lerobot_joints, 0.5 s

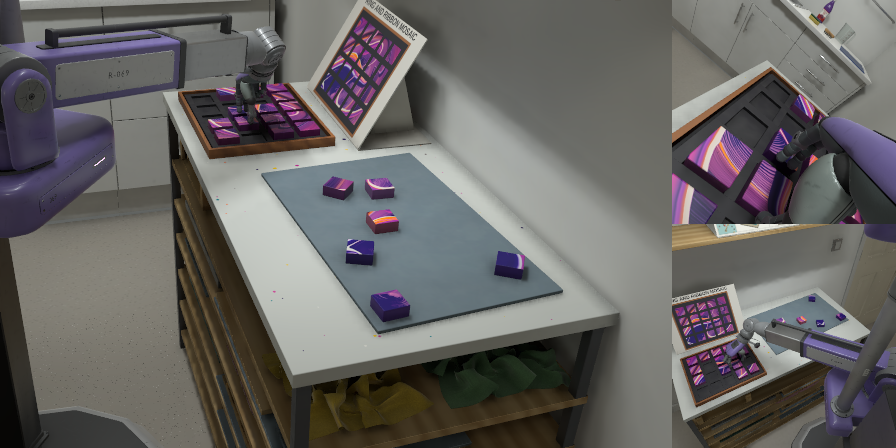R joints -67 83 157 35 -66 -69, 220 665 54, 0 0 -100, -60 80 0, 56, tips 16 11 122, 24 82 123, 6 83 122, -7 29 67, -17 31 59. Torso joints 695. Base. Camera 893 -1068 827, -21 84 -50, 96 27 5
{"j1.pos": -66.9, "j2.pos": 82.9, "j3.pos": 157.4, "j4.pos": 34.7, "j5.pos": -66.3, "j6.pos": -69.3, "grip.pos": 60, "thumb_x.pos": 15.5, "thumb_y.pos": 11.5, "thumb_z.pos": 122.1, "index_x.pos": 23.9, "index_y.pos": 81.5, "index_z.pos": 123.0, "middle_x.pos": 6.1, "middle_y.pos": 82.7, "middle_z.pos": 122.4, "ring_x.pos": -7.4, "ring_y.pos": 28.5, "ring_z.pos": 66.8, "little_x.pos": -17.1, "little_y.pos": 30.7, "little_z.pos": 59.0, "t1.pos": 694.8, "forward.pos": 0.0, "left.pos": 0.0, "turn_left.pos": 0.0}

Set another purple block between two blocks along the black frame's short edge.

{"j1.pos": -64.9, "j2.pos": 83.9, "j3.pos": 155.8, "j4.pos": 35.3, "j5.pos": -69.7, "j6.pos": -72.3, "grip.pos": 64, "thumb_x.pos": 15.5, "thumb_y.pos": 10.0, "thumb_z.pos": 122.1, "index_x.pos": 23.9, "index_y.pos": 84.8, "index_z.pos": 123.0, "middle_x.pos": 6.1, "middle_y.pos": 84.6, "middle_z.pos": 123.4, "ring_x.pos": -8.4, "ring_y.pos": 31.1, "ring_z.pos": 77.1, "little_x.pos": -17.4, "little_y.pos": 32.1, "little_z.pos": 69.0, "t1.pos": 694.9, "forward.pos": 0.0, "left.pos": 0.0, "turn_left.pos": 0.0}
